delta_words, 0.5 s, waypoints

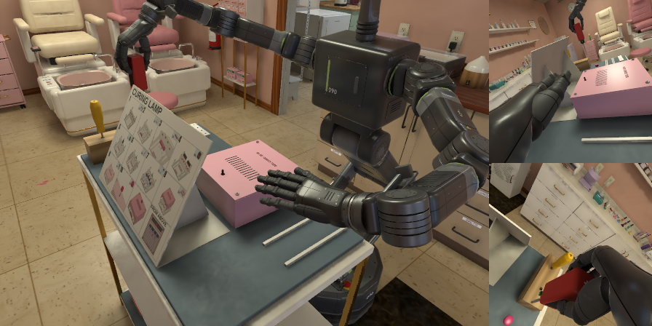R -330 284 1008, -5 100 3, -80 -2 -60, 36, tips 13 21 124, 21 71 126, 4 73 126, -13 67 121, -28 67 109. L 128 429 512, -19 85 49, 80 42 -43, 30, tips 55 -104 74, 27 -144 97, 4 -154 102, -18 -145 98, -40 -122 85. Base. Camera 577, 1 53 85, 100 -2 0

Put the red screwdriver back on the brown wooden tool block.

R left 58 down 19 near 16 cw 1 close 15t503541484i499479494m501485495r501493498l500500500 L right 0t500500500i500501500m500500500r500500500l500500500 B500500500
